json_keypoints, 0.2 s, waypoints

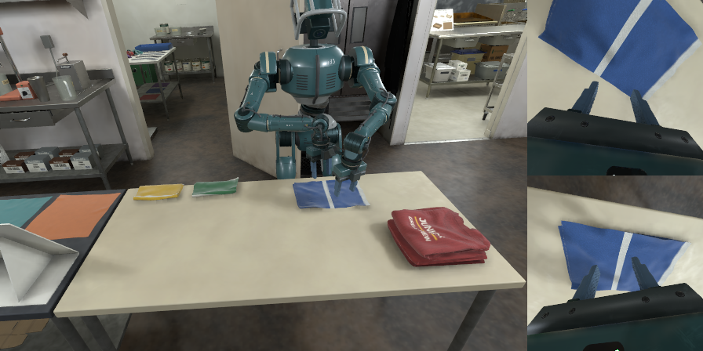R 440 -21 875, 11 5 -99, -38 93 0, 57. L 571 41 876, -11 -4 -99, -37 93 1, 58. Base. Camera 1465 -256 1524, -85 0 -53, 3 100 -5
{"right": {"points": [426.3, -27.0, 994.3, 454.6, -56.8, 875.1, 425.4, 14.7, 875.3]}, "left": {"points": [584.0, 45.3, 995.4, 556.0, 76.9, 876.5, 585.2, 4.2, 876.1]}, "base": [0.0, 0.0, 0.000]}

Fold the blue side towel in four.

{"right": {"points": [416.3, -13.1, 989.1, 440.9, -46.2, 870.0, 422.6, 28.8, 870.4]}, "left": {"points": [576.0, 32.4, 990.7, 550.9, 67.3, 872.0, 568.7, -9.0, 871.6]}, "base": [0.0, -0.2, 0.000]}
